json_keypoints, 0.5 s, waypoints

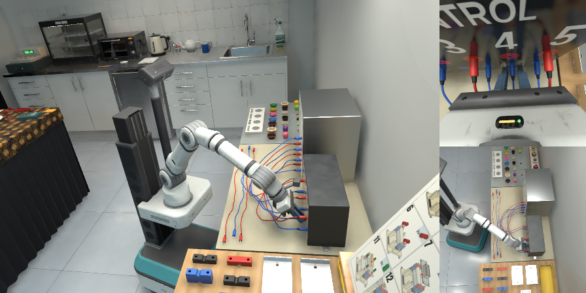R 768 -149 58, 56 19 -81, 31 -95 0, 21. Base. Camera 998 -1059 909, -45 75 -49, 88 46 -11
{"arm": {"points": [700.9, -170.8, 155.1, 761.9, -129.3, 58.3, 774.5, -167.9, 58.3]}, "base": [0.0, 0.0, 0.000]}

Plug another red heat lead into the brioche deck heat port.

{"arm": {"points": [686.8, -172.5, 170.5, 747.7, -131.0, 73.6, 760.3, -169.6, 73.6]}}
